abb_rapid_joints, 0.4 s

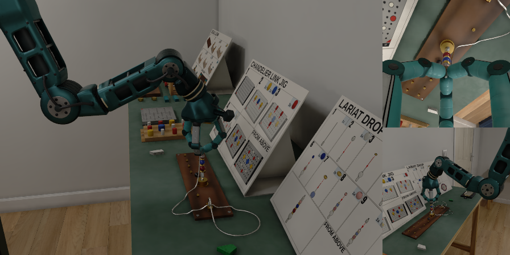R joints 7 12 103 8 -75 169, 506 -39 99, 1 0 -100, -100 -9 -1, 5, tips 0 -11 136, 9 5 136, -9 5 137. Torso joints 792. Camera 344 -913 505, 14 92 -35, 99 -16 -2
MoveAbsJ [7.1,11.9,103.0,7.9,-75.0,168.6], vmax, fine, tool0;
g_MoveTo 4.7;
Set_thumb [0.0,-10.6,136.5];
Set_index [9.3,5.4,135.9];
Set_middle [-9.1,5.3,136.8];
Set_torso [792.3];

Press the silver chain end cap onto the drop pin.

MoveAbsJ [7.2,11.9,103.2,7.9,-75.7,168.7], vmax, fine, tool0;
g_MoveTo 0.0;
Set_thumb [0.0,-4.6,133.0];
Set_index [2.4,1.4,131.7];
Set_middle [-0.1,0.3,131.4];
